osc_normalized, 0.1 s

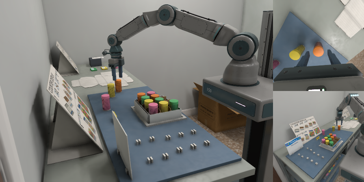R 502 -522 110, 0 0 -100, -73 -69 0, 62. Camera 827 777 467, -31 -90 -32, -94 34 -5

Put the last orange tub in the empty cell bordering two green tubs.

[0.000, -0.002, -0.048, 0.000, 0.000, 0.000, -0.13]
